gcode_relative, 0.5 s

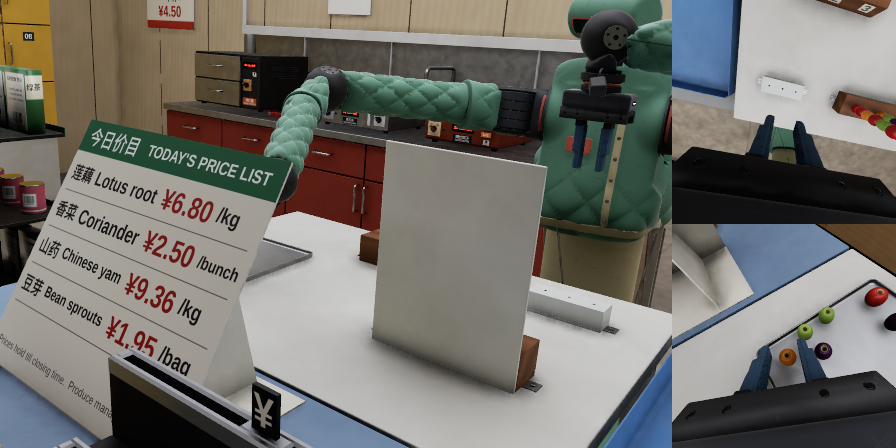R 1024 -562 53, 62 -35 -70, -49 -87 0, 37. L 744 59 290, 0 0 -100, -16 -99 0, 28. Base. Camera 1923 207 476, -84 -46 -28, -49 87 5

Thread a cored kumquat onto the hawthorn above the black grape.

T1 G91 G1 X0.0 Y-0.5 Z-25.9
T2 G91 G1 X0.4 Y0.0 Z-0.2
